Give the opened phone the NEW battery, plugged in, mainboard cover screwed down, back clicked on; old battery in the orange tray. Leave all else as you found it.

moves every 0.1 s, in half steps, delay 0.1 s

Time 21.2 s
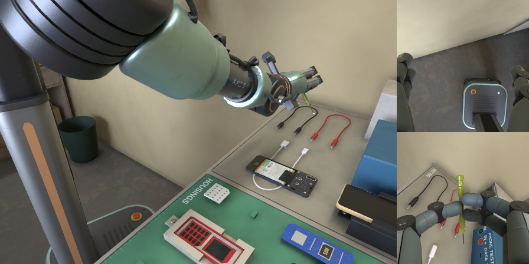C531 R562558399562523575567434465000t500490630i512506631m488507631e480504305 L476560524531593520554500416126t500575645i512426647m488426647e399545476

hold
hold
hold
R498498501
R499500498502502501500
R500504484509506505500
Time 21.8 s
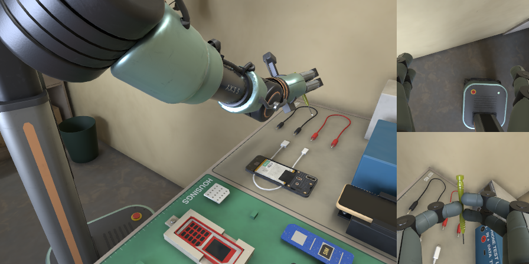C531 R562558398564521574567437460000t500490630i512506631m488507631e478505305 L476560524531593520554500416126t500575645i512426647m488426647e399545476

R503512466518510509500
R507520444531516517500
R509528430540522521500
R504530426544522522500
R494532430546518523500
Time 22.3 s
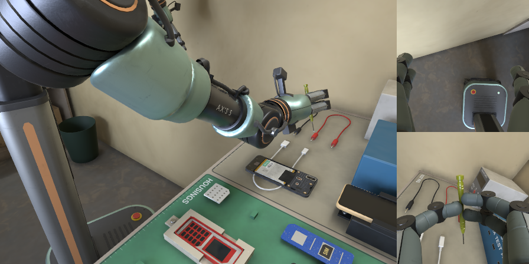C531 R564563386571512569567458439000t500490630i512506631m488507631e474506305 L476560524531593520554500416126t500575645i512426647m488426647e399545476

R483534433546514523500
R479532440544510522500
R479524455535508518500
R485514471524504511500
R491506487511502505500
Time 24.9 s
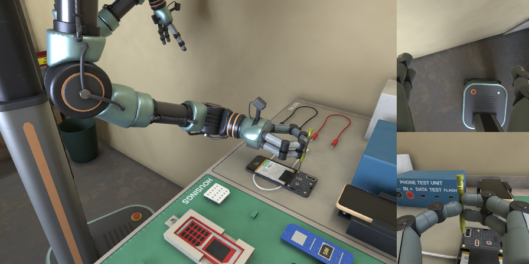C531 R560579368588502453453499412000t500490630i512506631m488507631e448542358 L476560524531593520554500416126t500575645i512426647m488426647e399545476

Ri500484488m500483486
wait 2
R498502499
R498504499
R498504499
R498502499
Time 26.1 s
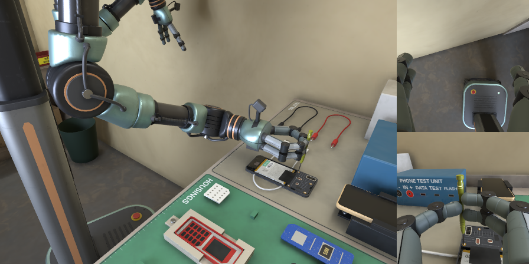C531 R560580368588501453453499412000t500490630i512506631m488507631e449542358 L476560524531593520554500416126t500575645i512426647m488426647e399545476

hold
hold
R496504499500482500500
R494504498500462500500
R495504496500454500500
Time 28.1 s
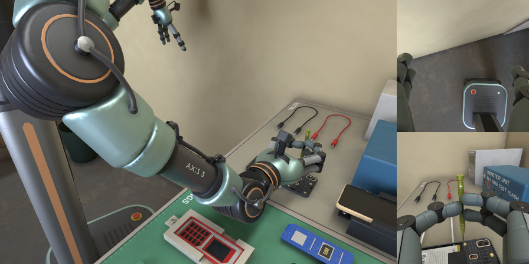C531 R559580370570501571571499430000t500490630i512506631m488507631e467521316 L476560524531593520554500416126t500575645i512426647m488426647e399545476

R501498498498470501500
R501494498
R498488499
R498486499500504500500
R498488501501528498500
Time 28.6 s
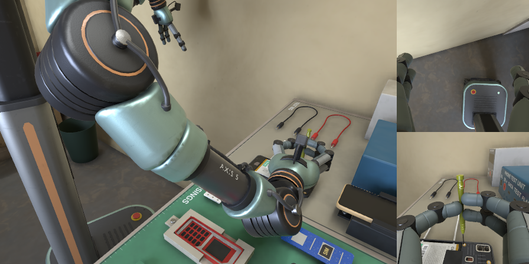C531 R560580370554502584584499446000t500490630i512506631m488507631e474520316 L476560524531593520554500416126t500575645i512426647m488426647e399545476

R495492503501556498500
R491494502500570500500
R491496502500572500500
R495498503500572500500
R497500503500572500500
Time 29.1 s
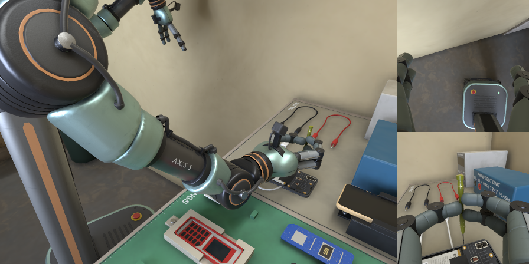C531 R560578369585501553553499415000t500490630i512506631m488507631e460520315 L476560524531593521554500416126t500575645i512426647m488426647e399545476

R498498501500574500500
R498500501500578500500
R498500501498582501500
R499500504498584501500
R499502504499588502500
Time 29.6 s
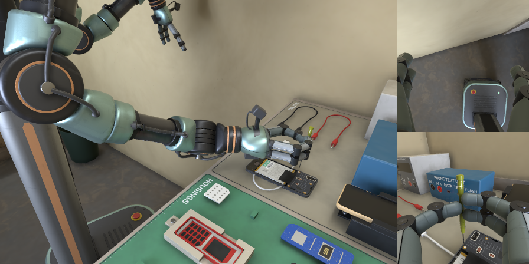C531 R560578368599501487487500401000t500490630i512506631m488507631e445535340 L476560524531593521554500416126t500575645i512426647m488426647e399545476

R499502504499574502500
R499502502500554500500
R499500498500530500500
R499498498500512500500
hold
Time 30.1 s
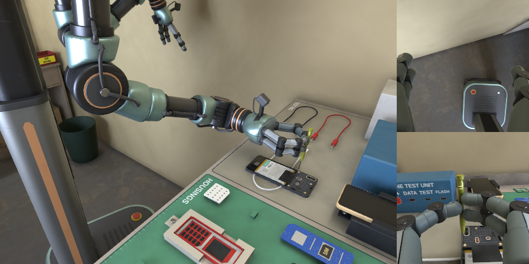C531 R559579368577502436436499423000t500490630i512506631m488507631e453544366 L476560524531593520554500416126t500575645i512426647m488426647e399545476

hold
R498500499
R500504500498500499500
R500504500
R498504499
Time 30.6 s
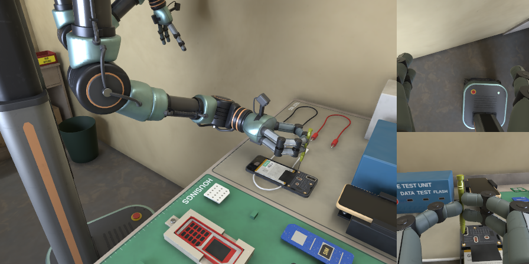C531 R559579368576502435435498424000t500490630i512506631m488507631e454544367 L476560524531593520554500416126t500575645i512426647m488426647e399545476

R499504498
R499506498
hold
R498502499
hold
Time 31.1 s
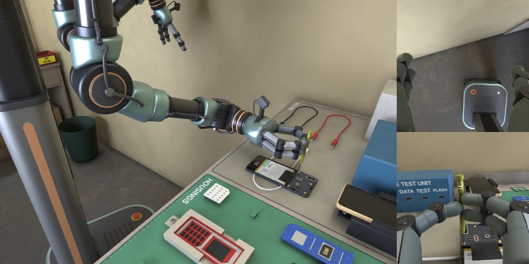C531 R559580368576501435435498424000t500490630i512506631m488507631e455544367 L476560524531593520554500416126t500575645i512426647m488426647e399545476

hold
R498498499
R498494499
R499494498
R499498496t500518488
R499502496
R499506498
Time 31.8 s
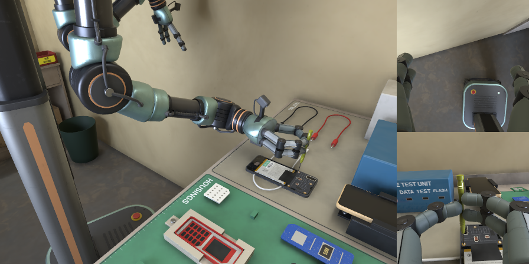C531 R559580368576502435435498424000t500490630i512506631m488507631e455544367 L476560524531593520554500416126t500575645i512426647m488426647e399545476

hold
hold
hold
R498500499
R498496499
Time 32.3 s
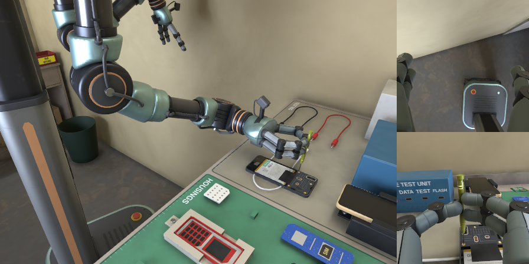C531 R559580368576501435435498424000t500491630i512506631m488507631e455544367 L476560524531593520554500416126t500575645i512426647m488426647e399545476

hold
R501496498
R501502498501500498500
R498506499
R498504499
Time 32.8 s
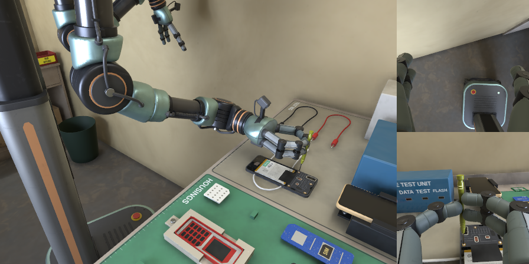C531 R560580368576501435435499424000t500491630i512506631m488507631e455544367 L476560524531593520554500416126t500575645i512426647m488426647e399545476

hold
hold
hold
R496504499500482500500
R496504499500464500500
R495504496502454501500
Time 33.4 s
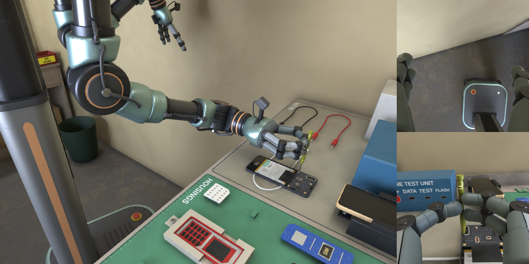C531 R560580368581500441441498419000t500491630i512506631m488507631e454544366 L476560524531593520554500416126t500575645i512426647m488426647e399545476

R495504495502454501500
R497504495500452500500
R497504497499454502500
R497504497499454502500
R497504497499454502500
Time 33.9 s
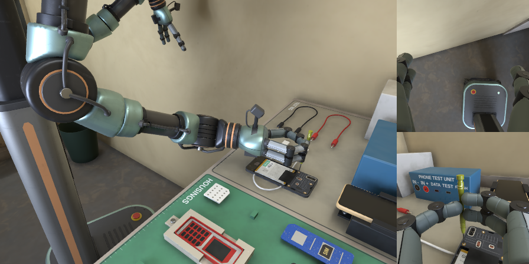C531 R560580368598501478478499402000t500491630i512507631m488507631e446539347 L476560524531593520554500416126t500575645i512426647m488426647e399545476

R497504495500452500500
R499504496502454501500
R499504496501454502500
R499504498499454502500
R499504496499452502500
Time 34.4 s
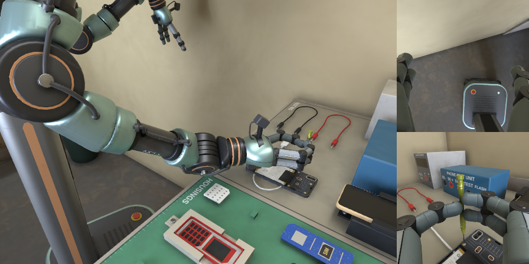C531 R560580369598501518518499402000t500491630i512507631m488507631e449530329 L476560524531593520554500416126t500575645i512426647m488426647e399545476

R499504496500452500500
R499504496500454500500
R499504498500454500500i500483487
R501504498499454502500
R501502498498456501500
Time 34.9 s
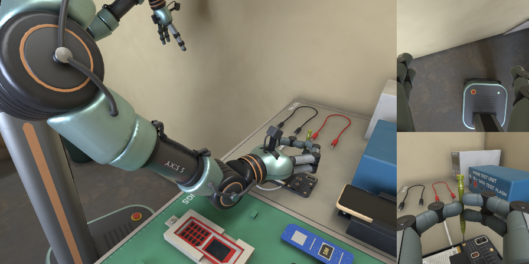C531 R560580369583500556556499417000t500491630i512507631m488507631e459523318 L476560524531593520554500416126t500575645i512426647m488426647e399545476

R501500498498472501500
R500494500499488502500
R498490499
R498486499500504500500
R498488501501528498500
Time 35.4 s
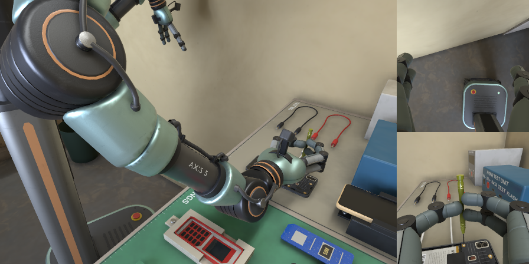C531 R560579369572502569569499428000t500491630i512507631m488507631e466520315 L476560524531593520554500416126t500575645i512426647m488426647e399545476

R495492503501554498500
R493496502500568500500
R493496504500572500500
R495498503498572499500
R497500503498572499500
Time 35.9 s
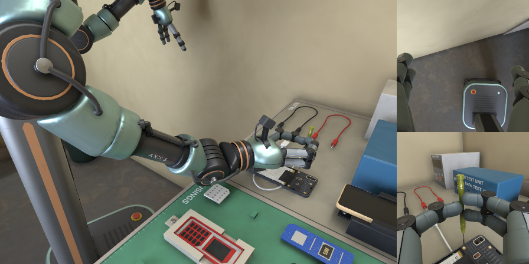C531 R560578369597501525525499403000t500491630i512507631m488507631e453525321 L476560524531593521554500416126t500575645i512426647m488426647e399545476

R501498502500584500500
R501498502500602500500
R499500504499606502500
R498504506499600502500
R500502506499584502500
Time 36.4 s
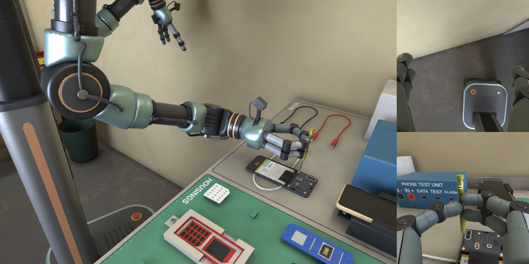C531 R560578368585501447447499415000t500491630i512507631m488507631e448542356 L476560524531593520554500416126t500575645i512426647m488426647e399545476

R499502502499560502500
R499500498500536500500
hold
hold
R499498498500500500500
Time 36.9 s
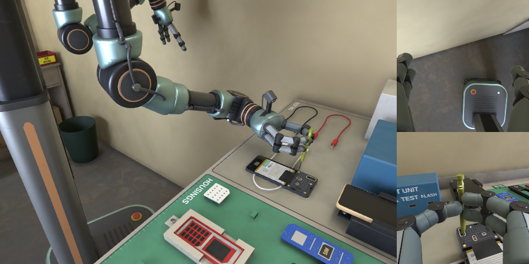C531 R559579368558502419419499442000t500491630i512507631m488507631e464545376 L476560524531593520554500416126t500575645i512426647m488426647e399545476

hold
R501500498
R501502498
R499502498
R498504499
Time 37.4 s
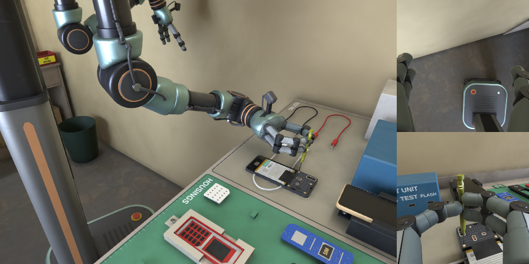C531 R559579368558502419419499442000t500491630i512507631m488507631e465545376 L476560524531593520554500416126t500575645i512426647m488426647e399545476

R498504499
R498504499
hold
R498502499
R498502499500500500500
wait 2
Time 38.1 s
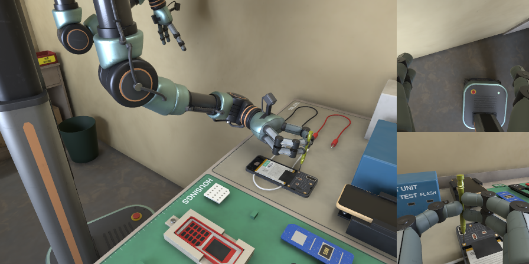C531 R559580368558501419419499442000t500491630i512507631m488507631e465545376 L476560524531593520554500416126t500575645i512426647m488426647e399545476

R498502499500488500500
R496500499500472500500
R494500498500458500500
R495500496500454500500
R497502497500454500500
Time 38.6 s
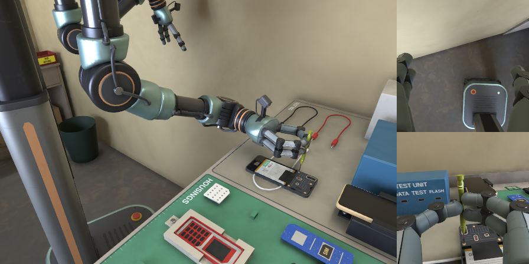C531 R559580368574501433433499426000t500491630i512507631m488507631e458545370 L476560524531593520554500416126t500575645i512426647m488426647e399545476

R497502497500454500500
R497502497500454500500
R497502497500454500500
R499502498500454500500
R497502497499452502500
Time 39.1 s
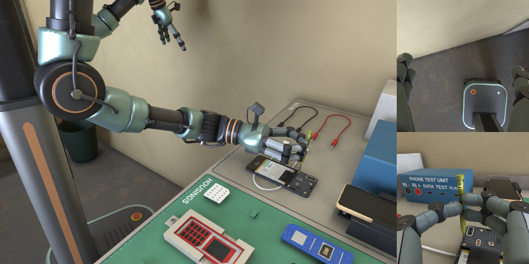C531 R560580368594500467467499406000t500491630i512507631m488507631e447541353 L476560524531593520554500416126t500575645i512426647m488426647e399545476

R497502497501454502500
R499502496502454501500
R499502496500454500500
R499502498500454500500
R499502498500454500500
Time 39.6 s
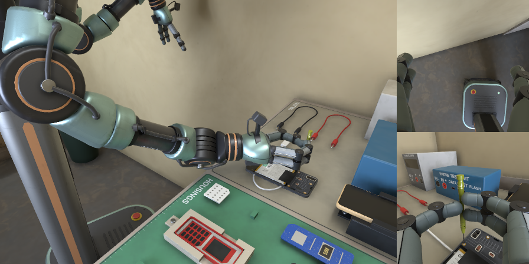C531 R560580369600501507507499400000t500491630i512507631m488507631e447533333 L476560524531593520554500416126t500575645i512426647m488426647e399545476

R499502496499454502500
R499502496499454502500
R499502498500454500500
R501502498500452500500
R501502498500454500500
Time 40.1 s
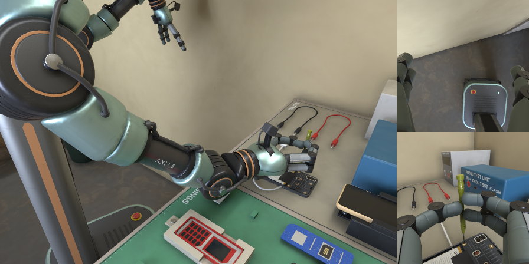C531 R560580369589500546546499411000t500491630i512507631m488507631e456524320 L476560524531593520554500416126t500575645i512426647m488426647e399545476

R501502496500454500500
R499502498500454500500
R501502498499452502500t500517488i500482486m500482486
R501502498499454502500
R501500498499464502500
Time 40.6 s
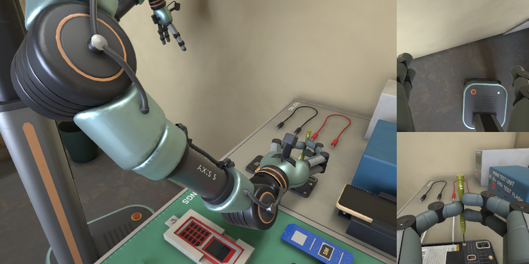C531 R560580369563501578578499437000t500491630i512507631m488507631e469521316 L476560524531593520554500416126t500575645i512426647m488426647e399545476

R500496500
R499492502498494499500
R498486501
R498484501501518498500
R498490501501548498500
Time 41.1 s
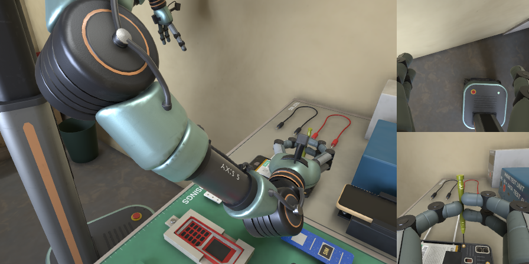C531 R560579370554501584584499446000t500491630i512507631m488507631e474520316 L476560524531593520554500416126t500575645i512426647m488426647e399545476

R493494502501566498500
R491496502500572500500
R493498502500572500500
R495500503500572500500
R498500501500574500500
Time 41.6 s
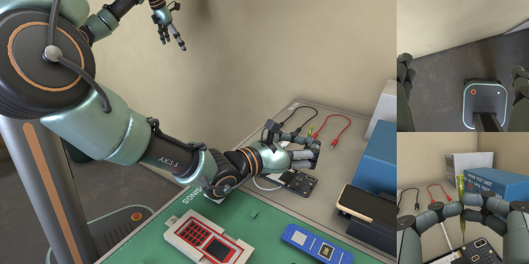C531 R560578369591501540540499409000t500491630i512507631m488507631e457522317 L476560524531593521554500416126t500575645i512426647m488426647e399545476

R499498502500578500500
R499498504500580500500
R499500502498582501500
R499500502499590502500
R499502504499582502500
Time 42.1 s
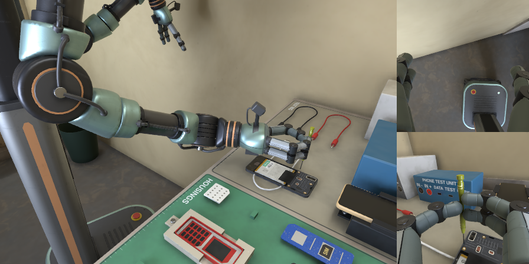C531 R560578368596501471471499404000t500491630i512507631m488507631e445537344 L476560524531593520554500416126t500575645i512426647m488426647e399545476

R499502504499562502500
R498502499500540500500
hold
R497498497
hold
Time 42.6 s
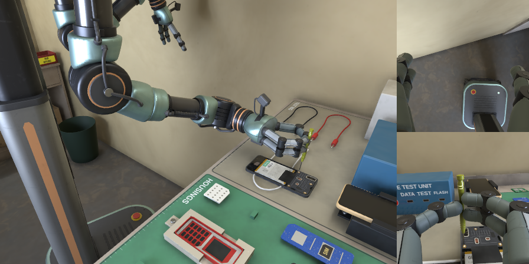C531 R559579368576501435435499424000t500491630i512507631m488507631e454544367 L476560524531593520554500416126t500575645i512426647m488426647e399545476

R500498500500500500500
hold
R500502500
hold
R499502498
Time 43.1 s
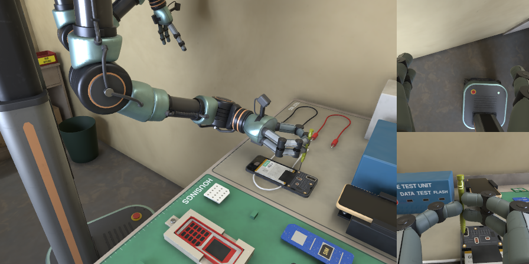C531 R560579368576501435435499424000t500491630i512507631m488507631e454544367 L476560524531593520554500416126t500575645i512426647m488426647e399545476

R499504498
R498506499
R498504499
hold
hold
R498502499500482500500
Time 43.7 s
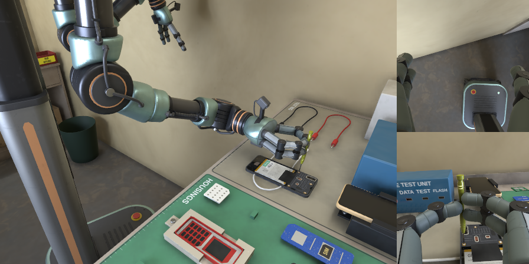C531 R559580368576501435435499424000t500491630i512507631m488507631e455544367 L476560524531593520554500416126t500575645i512426647m488426647e399545476

R496502499500464500500
R495502496500454500500
R497502495502454501500
R499502496500452500500
R497502497499452502500
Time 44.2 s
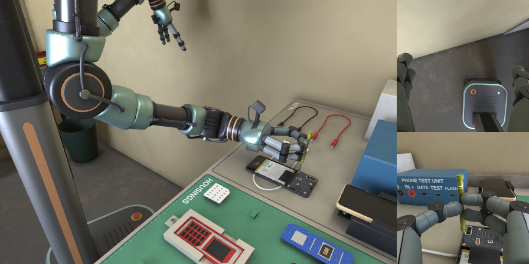C531 R560580368591501458459499409000t500491630i512507631m488507631e448541355 L476560524531593520554500416126t500575645i512426647m488426647e399545476

R497502497499454502500
R497502497500454500500
R499504498500452500500
R499504496500454500500
R499504496499454502500
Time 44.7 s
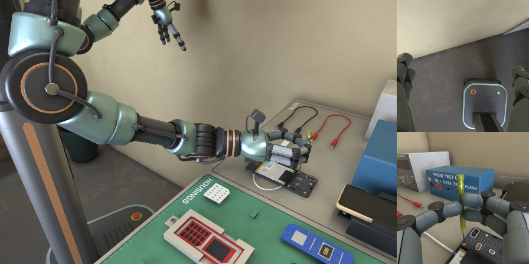C531 R560580369600501499499499400000t500491630i512506631m488507631e446534336 L476560524531593520554500416126t500575645i512426647m488426647e399545476

R499504498499452502500
R499502498499452502500
R499502496500454500500
R499502496500454500500
R499502498500454500500
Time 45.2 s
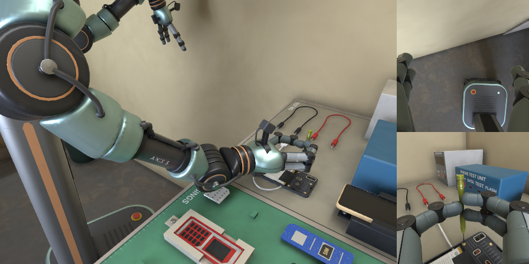C531 R560580369592501538538499408000t500491630i512507631m488507631e455525320 L476560524531593520554500416126t500575645i512426647m488426647e399545476

R501502498499454502500
R501502498499456502500
R501498498499470502500
R500494500
R498490501
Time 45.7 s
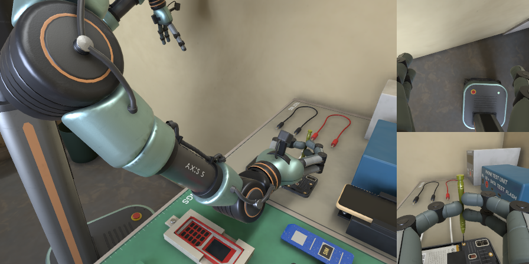C531 R560580369573501569569499427000t500491630i512507631m488507631e466520315 L476560524531593520554500416126t500575645i512426647m488426647e399545476

R498486501499504498500
R498488501499528498500
R498492501501554498500
R493496502500568500500
R493496504500572500500
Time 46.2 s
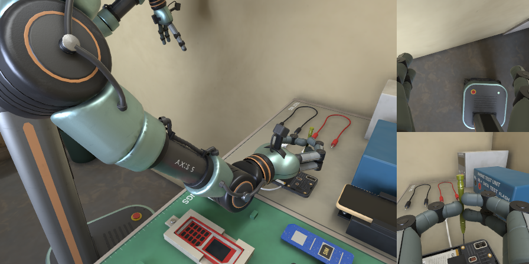C531 R560578369584501554554499416000t500491630i512507631m488507631e461521315 L476560524531593521554500416126t500575645i512426647m488426647e399545476

R495498505500572500500
R499498504500574500500
R501498502500584500500t500517489i500482485
R499500502500600500500
R499502504499608502500
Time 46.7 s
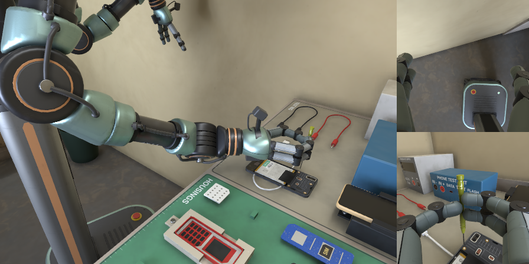C531 R560578368600500491491500400000t500491630i512507631m488507631e446535338 L476560524531593521554500416126t500575645i512426647m488426647e399545476

R498502506499602504500
R501502504499582502500
R500502500500560500500
R499500498500536500500
hold
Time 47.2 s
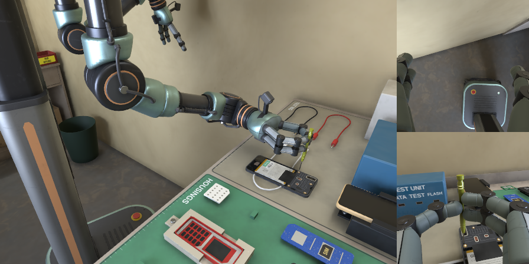C531 R560579368564502423423499436000t500491630i512506631m488507631e461545373 L476560524531593520554500416126t500575645i512426647m488426647e399545476

R497496497500504500500
hold
hold
R501500498
R501502498
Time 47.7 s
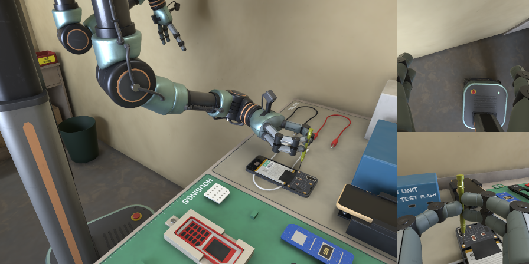C531 R559579368558502419419499442000t500491630i512506631m488507631e464545375 L476560524531593520554500416126t500575645i512426647m488426647e399545476

R499504498
R498504499
R498504499
R500504500
hold
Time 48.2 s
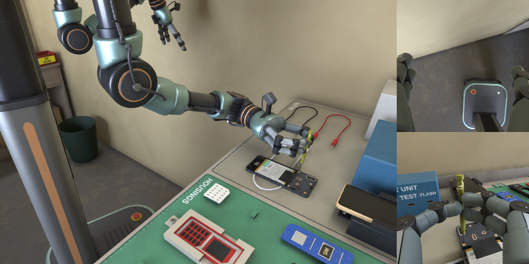C531 R559580368558502419419499442000t500491630i512506631m488507631e465545376 L476560524531593520554500416126t500575645i512426647m488426647e399545476

hold
R498502499500496500500
R496502499500482500500
R494500498500466500500
R495502496502456501500
